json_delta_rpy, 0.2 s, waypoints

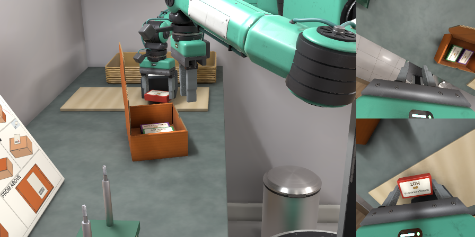R 506 -323 48, -1 1 -100, 82 -57 -1, 84. L 503 193 213, 1 1 -100, 10 -100 -1, 36. Base. Camera 678 1111 518, -15 -92 -36, -98 17 -3

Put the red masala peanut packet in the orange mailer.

{"right": {"position": {"x": 0.9, "y": 5.1, "z": 63.8}, "rotation": {"roll": 0.0, "pitch": 0.1, "yaw": -9.8}, "grip": 0.75}, "left": {"position": {"x": -0.6, "y": 0.3, "z": 0.3}, "rotation": {"roll": -0.1, "pitch": 0.0, "yaw": 0.0}}, "base": {"forward": 0.1, "left": 0.0, "turn_left": 0.0}}
